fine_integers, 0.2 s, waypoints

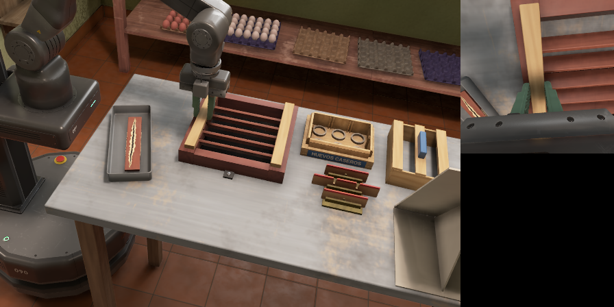R 562 -120 55, 0 0 -100, 100 -2 0, 23. Base. Camera 765 -1039 808, -10 72 -69, 98 21 8
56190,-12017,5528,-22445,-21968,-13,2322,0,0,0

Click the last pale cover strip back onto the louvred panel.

56205,-12030,5642,-22443,-21950,12,28,20,19,0
